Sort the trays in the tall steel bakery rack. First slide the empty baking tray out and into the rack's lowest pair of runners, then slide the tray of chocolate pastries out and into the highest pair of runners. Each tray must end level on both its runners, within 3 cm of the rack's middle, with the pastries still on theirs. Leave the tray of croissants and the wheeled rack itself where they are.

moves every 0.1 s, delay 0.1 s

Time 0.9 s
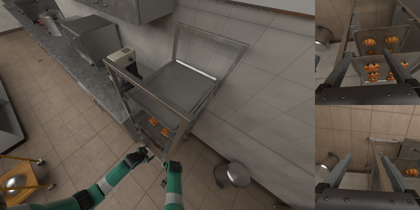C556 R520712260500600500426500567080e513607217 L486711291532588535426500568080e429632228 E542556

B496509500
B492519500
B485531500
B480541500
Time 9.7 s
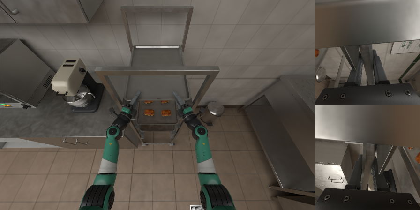C560 R524625343460501591500600499020e550618226 L476625343540500591500400500020e450618226 E500560

hold
R501496501 L501498500
hold
hold
hold
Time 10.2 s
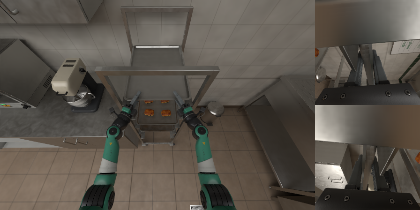C560 R525625343459501591500600499020e550618226 L476625343540500592500400501020e450618226 E500560

R500497500 L500499500
hold
R500497499 L500499499
R500495491 L500497491
R500493481502501501500 L500495481502500500500
R500493470 L500495470
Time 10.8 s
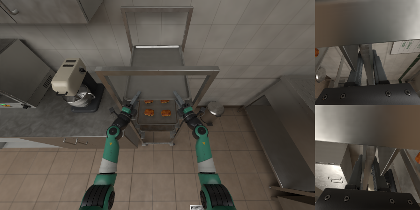C560 R525624342460501591501600499020e550620224 L476624342540501592500400501020e450620224 E500560

R500494463503500501500 L500495463503500500500
R500494454 L500495454
R500494444 L500495444
R501494435 L501496435
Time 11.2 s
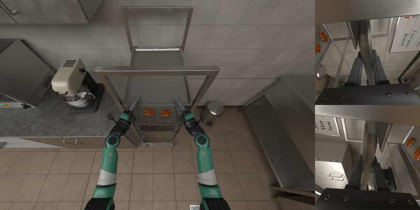C560 R525624329460501592501600499020e550626209 L476624330540501592499400501020e450627209 E500560

R501494431 L500496431
R501495430 L501496429
R501495430 L500496429503500501500
R501495430 L500496429
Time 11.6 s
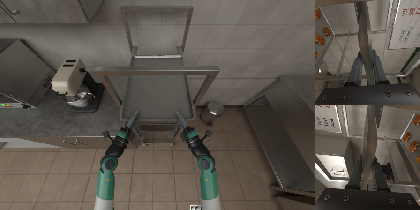C560 R525623306460501591501600499020e550631186 L476624307540500592499400501020e450631186 E500560

R501495430504500502500 L500497429
R501495430 L500497430
R501495430 L500497430
R501494430 L500497430503501500500
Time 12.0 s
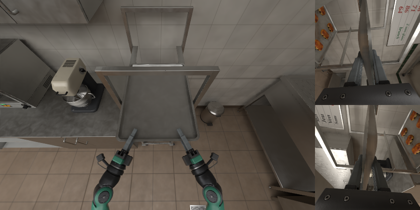C560 R525623282459500591501600500020e550628162 L476624282540500592500400500020e450628162 E500560

R501494432 L500497431
R501494438 L500497437
R501495447 L499497447
R501495466 L499497466502500501500
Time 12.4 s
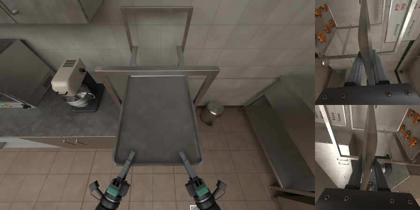C560 R525623259459500591501600501020e548617140 L476623260540499592499400499020e450617140 E500560

R501496484
R501496497503500502500 L499498496
hold
hold
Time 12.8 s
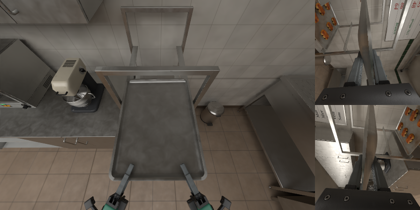C560 R524623253459500591501600500020e548614136 L476623253540499592499400500020e450614136 E500560

hold
hold
B493500500
B480499500
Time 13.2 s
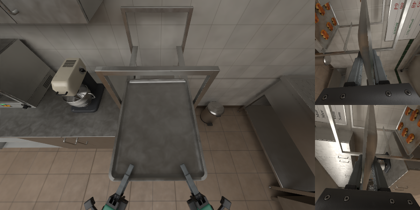C560 R524623253459500591501600500020e548614136 L476623253540499592499400499020e450614136 E500560

B464499500
B451500500
B441500501
B436500501
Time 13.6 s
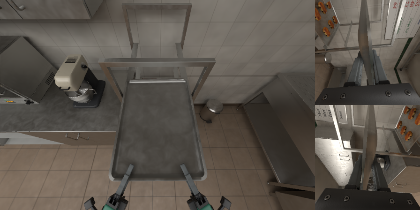C560 R524623253459500591501600500020e548614136 L476623253540499592500400499020e450614136 E500560

L500498502 B436499501
B441500500
B450500500
B463500500
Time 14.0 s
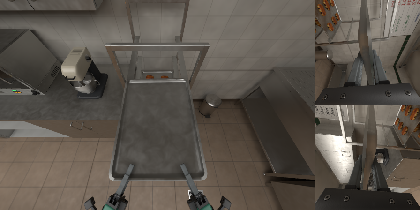C560 R525623252459500591501600500020e548614136 L476623253540499592499400500020e450613136 E500560

B479500500
hold
hold
hold
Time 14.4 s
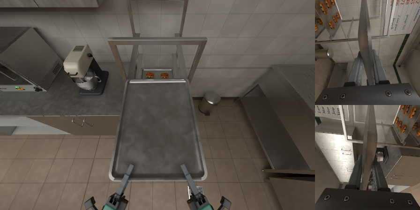C560 R525623253459500591501600500020e548614136 L476623253540499592499400500020e450614136 E500560

hold
hold
hold
R500500500500500500500 L500501500500500500500
R500502500e500503500 L500503500e500504500
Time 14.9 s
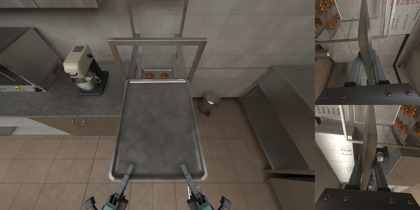C560 R525623253459501591501600500020e548614136 L476624253540500592499400500020e450614136 E500560

R500506500e500508500 L500507501e500508500
R500509502e501516502 L500509503e501516502
R500514503e502521502 L500514503e501521503
R500520502e501525502 L500520502e500525502
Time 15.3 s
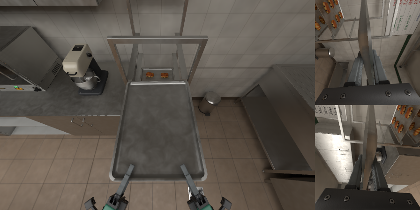C560 R525624252460503591502600498020e547614135 L476624252540502592499400502020e450613136 E500560

R500524502e501528502 L500525502e500527502
R500529502e501529503 L500529502e501529503
R500527502e502529503 L500528502e501529503
R500526502e501529502 L500526502e501529502
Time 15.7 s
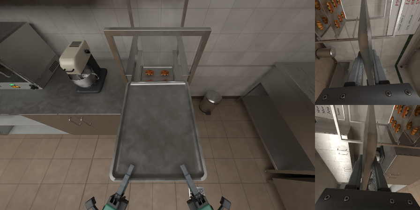C560 R525625252459503591502600498020e547614136 L476626252540501592499400502020e449613136 E500560

R500524502e501529502 L500524502e501529502
R500523502e501529502 L500524502e501529502
R500523502e502529502 L500524502e501529502
R500524502e501529502 L500524502e501529502
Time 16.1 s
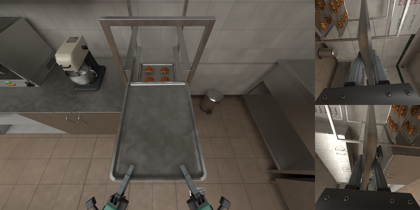C560 R525625252459503591502600498020e547614136 L476626252540502592499400502020e449613136 E500560

R500523502e501529502 L500523502e501529502
R500523503e501529502 L500523503e501529502
R500522503e502528502 L500522503e502529502
R500523502e502528502 L500524503e502528503
